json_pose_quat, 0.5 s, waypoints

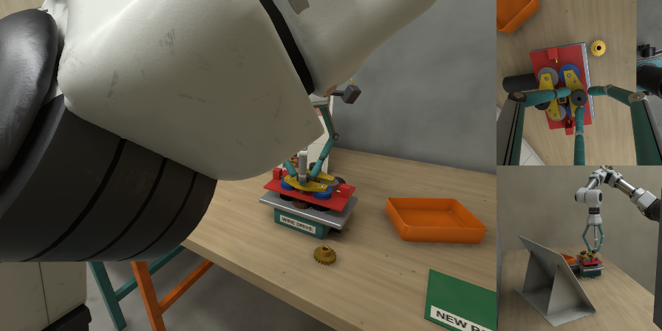R 451 -167 953, 0 0 -100, -76 64 0, 34, tips 0 -23 200, 20 12 200, -20 12 199. Base. Camera -4 -348 1205, 74 52 -42, 55 -83 -5
{"arm": {"position": [0.451, -0.167, 0.953], "rotation": [0.000, 0.422, -0.907, -0.002], "gripper": 0.034, "thumb": [0.000, -0.023, 0.200], "index": [0.020, 0.012, 0.200], "middle": [-0.020, 0.012, 0.199]}, "base": [0.000, 0.000, 0.000]}

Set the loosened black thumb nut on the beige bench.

{"arm": {"rotation": [0.000, -0.123, -0.992, -0.002], "gripper": 0.022, "thumb": [0.000, -0.016, 0.200], "index": [0.014, 0.008, 0.200], "middle": [-0.015, 0.009, 0.199]}}
